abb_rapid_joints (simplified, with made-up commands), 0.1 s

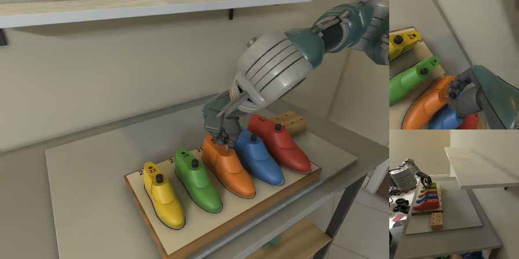R joints 109 41 -96 135 67 -101 85, 429 -102 937, 0 -30 -96, 100 -1 0, 6, tips 14 36 124, 24 56 126, 5 58 125, -10 43 56, -22 42 51. Torso joints 568. Base. Camera 167 221 1226, 63 -56 -54, -67 -74 -1
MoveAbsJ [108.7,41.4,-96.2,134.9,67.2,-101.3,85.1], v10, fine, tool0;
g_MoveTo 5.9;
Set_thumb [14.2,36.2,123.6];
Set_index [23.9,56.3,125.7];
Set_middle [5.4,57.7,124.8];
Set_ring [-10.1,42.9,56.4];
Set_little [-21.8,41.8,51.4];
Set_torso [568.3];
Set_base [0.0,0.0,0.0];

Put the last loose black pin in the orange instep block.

MoveAbsJ [108.7,41.4,-96.2,135.0,67.2,-101.3,85.0], v10, fine, tool0;
g_MoveTo 0.0;
Set_thumb [15.4,42.7,121.6];
Set_index [23.2,53.1,124.6];
Set_middle [6.3,55.1,123.9];
Set_ring [-10.1,43.4,55.9];
Set_little [-21.4,41.7,51.6];
Set_base [0.0,0.2,0.0];
